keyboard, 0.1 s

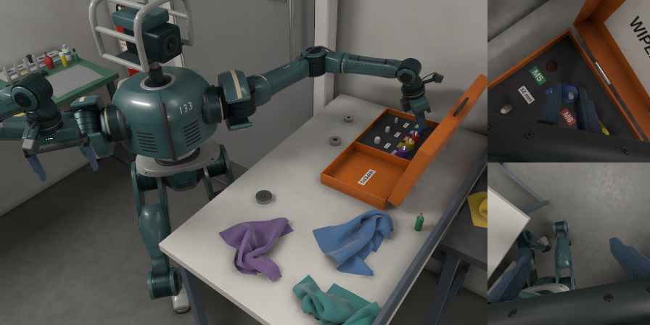R -470 588 760, 0 100 0, -98 0 -22, 110. L 519 807 1162, 34 94 1, 4 0 -100, 19. Base. Camera 879, -6 62 78, 100 9 0

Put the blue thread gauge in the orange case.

L> f3 x10
